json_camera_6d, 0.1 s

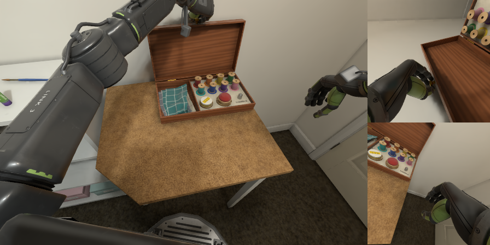R 380 -43 464, 0 61 79, 6 -79 61, 30, tips 15 24 125, 21 69 125, 4 69 125, -12 70 122, -28 71 109. L 54 -401 617, -15 -23 96, -98 15 -12, 11, tips 15 -30 124, 21 -58 126, 4 -53 126, -13 -51 122, -28 -54 109. Base. Head 9 52. Camera 514, 0 -62 -79
{"right": {"position": [0.380, -0.043, 0.464], "rotation": [-0.998, -0.051, 0.040, 0.064, -0.788, 0.613], "gripper": 0.030, "thumb": [0.015, 0.024, 0.125], "index": [0.021, 0.069, 0.125], "middle": [0.004, 0.069, 0.125], "ring": [-0.012, 0.070, 0.122], "little": [-0.028, 0.071, 0.109]}, "left": {"position": [0.054, -0.401, 0.617], "rotation": [0.120, 0.961, 0.250, -0.981, 0.154, -0.121], "gripper": 0.011, "thumb": [0.015, -0.030, 0.124], "index": [0.021, -0.058, 0.126], "middle": [0.004, -0.053, 0.126], "ring": [-0.013, -0.051, 0.122], "little": [-0.028, -0.054, 0.109]}, "base": [0.000, 0.000, 0.000], "head": [0.151, 0.901]}

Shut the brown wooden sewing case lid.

{"right": {"position": [0.380, -0.043, 0.464], "rotation": [-0.998, -0.050, 0.040, 0.064, -0.788, 0.612], "gripper": 0.030, "thumb": [0.015, 0.024, 0.125], "index": [0.021, 0.069, 0.125], "middle": [0.004, 0.069, 0.125], "ring": [-0.012, 0.070, 0.122], "little": [-0.028, 0.072, 0.109]}, "left": {"position": [0.053, -0.401, 0.618], "rotation": [0.120, 0.961, 0.249, -0.981, 0.154, -0.122], "gripper": 0.000, "thumb": [0.016, -0.039, 0.122], "index": [0.020, -0.055, 0.124], "middle": [0.004, -0.052, 0.125], "ring": [-0.013, -0.051, 0.122], "little": [-0.028, -0.054, 0.109]}, "base": [0.000, 0.000, 0.000], "head": [0.151, 0.901]}
